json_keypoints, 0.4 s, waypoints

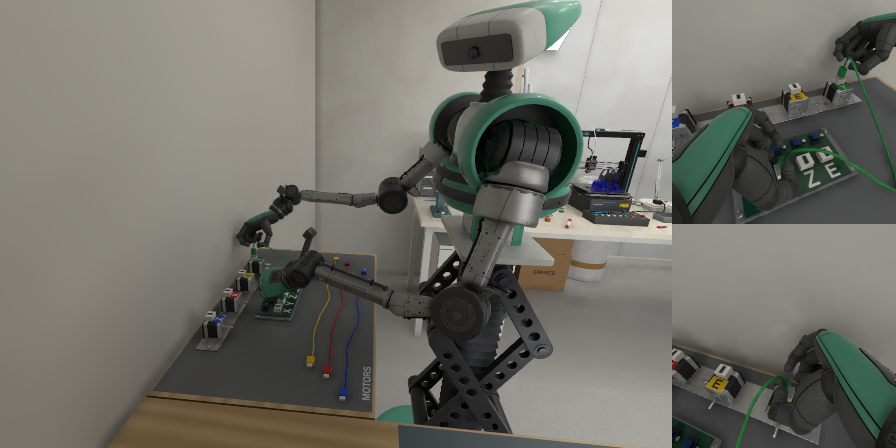R 626 -159 84, -1 62 -78, 100 4 1, 10, tips 18 29 106, 18 65 107, 6 43 73, -10 40 65, -21 39 58. L 495 17 48, -2 -62 -78, -100 6 -2, 11, tips 18 -28 107, 17 -65 108, 7 -43 74, -10 -40 65, -22 -39 59. Base. Camera 269 892 562, 9 -94 -34, -99 -10 2
{"right": {"points": [627.5, -233.7, 177.6, 610.7, -159.4, 83.7, 641.1, -158.2, 84.1], "thumb": [17.7, 28.7, 106.5], "index": [17.5, 65.1, 107.3], "middle": [6.4, 43.4, 73.3], "ring": [-9.8, 40.0, 64.8], "little": [-21.1, 38.5, 57.6]}, "left": {"points": [497.7, 91.5, 142.4, 479.2, 18.2, 47.9, 510.3, 16.3, 48.5], "thumb": [18.0, -28.1, 106.5], "index": [17.4, -65.5, 107.8], "middle": [6.7, -43.1, 73.7], "ring": [-10.1, -40.1, 65.4], "little": [-21.6, -39.2, 59.4]}, "base": [0.0, 0.0, 0.000]}

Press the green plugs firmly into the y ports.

{"right": {"points": [626.8, -232.6, 176.2, 613.8, -158.1, 82.4, 636.6, -157.2, 82.7], "thumb": [17.7, 33.8, 106.5], "index": [18.6, 59.2, 107.8], "middle": [6.4, 43.7, 73.8], "ring": [-9.9, 40.3, 64.9], "little": [-21.2, 39.5, 59.2]}, "left": {"points": [496.2, 90.7, 139.8, 481.9, 17.1, 45.3, 504.7, 15.7, 45.8], "thumb": [17.9, -33.3, 106.6], "index": [18.6, -59.0, 107.9], "middle": [6.7, -43.6, 72.5], "ring": [-10.1, -40.1, 65.9], "little": [-21.4, -39.1, 59.7]}, "base": [0.3, 0.4, 0.000]}
